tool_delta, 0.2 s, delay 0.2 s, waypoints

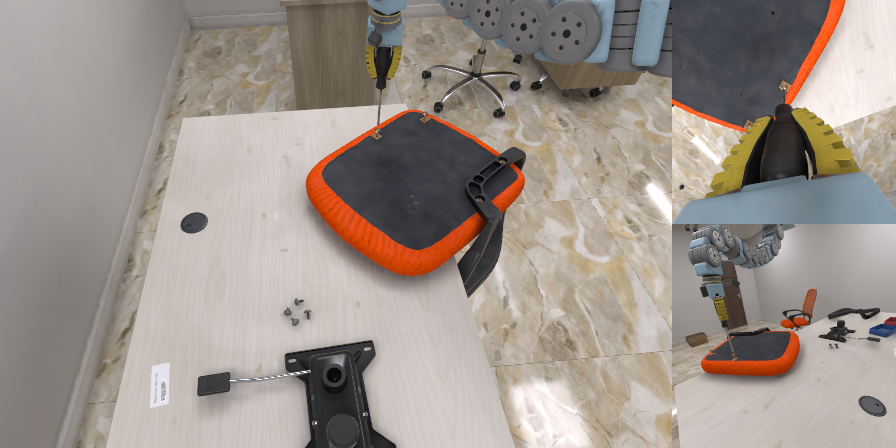R 105 582 947, 0 100 0, -100 0 10, 18. Base. Camera 854, -1 78 63, 100 2 0

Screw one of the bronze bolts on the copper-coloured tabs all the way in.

R500500500500500468486 B500500500
